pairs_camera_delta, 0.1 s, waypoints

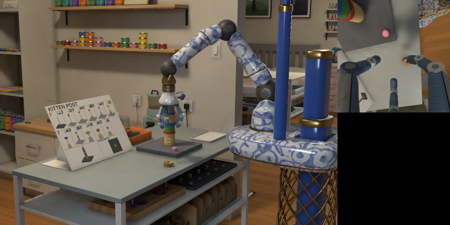R 1 53 2127, 1 98 19, 24 19 -95, 65, tips 0 -40 146, 35 20 146, -35 20 147. Base. Camera 620, 0 -98 -19

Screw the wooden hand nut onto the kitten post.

position x=+1 y=+32 z=-12 rotation rx=-0.6 ry=-2.9 rz=-0.1 thumb thumb_x=+0 thumb_y=+0 thumb_z=+0 index index_x=+0 index_y=+0 index_z=+0 middle middle_x=+0 middle_y=+0 middle_z=+0 | base forward=+0 left=+0 turn_left=+0.0
